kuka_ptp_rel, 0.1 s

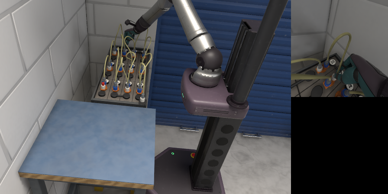R joints 54 54 -4 78 57 17 -41, 482 -517 74, 25 14 -96, 50 -86 0, 0, tips 16 39 125, 16 56 127, 6 45 63, -10 43 56, -22 42 51. Torso joints 717. Base. Camera 344 962 792, -2 -79 -61, -100 -5 9

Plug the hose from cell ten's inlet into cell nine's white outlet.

PTP_REL {A1 -0.49, A2 -1.48, A3 -0.99, A4 0.66, A5 -0.63, A6 0.99, A7 1.04}
GRIP(0.1)
SET_thumb({thumb_x -1.0, thumb_y -15.0, thumb_z 3.0})
SET_index({index_x -2.0, index_y 15.1, index_z 3.0})
SET_middle({middle_x 0.0, middle_y -1.0, middle_z 5.0})
SET_ring({ring_x 1.0, ring_y -3.2, ring_z 3.1})
SET_little({little_x 0.9, little_y -1.2, little_z 3.0})
